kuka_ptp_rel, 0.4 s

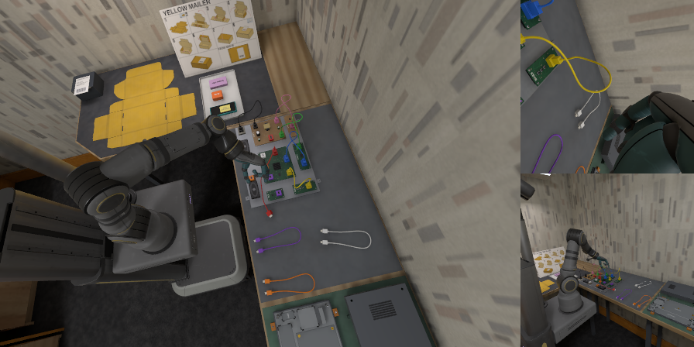R joints 15 16 49 112 112 -70 -113, 457 59 198, -12 -55 -83, 97 -23 1, 28, tips 12 11 104, 13 68 105, 5 37 62. Torso joints 531. Base. Camera 490 -238 903, -2 41 -91, 97 -22 -12

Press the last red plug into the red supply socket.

PTP_REL {A1 -0.76, A2 5.50, A3 -6.54, A4 13.31, A5 -26.01, A6 8.41, A7 14.97}
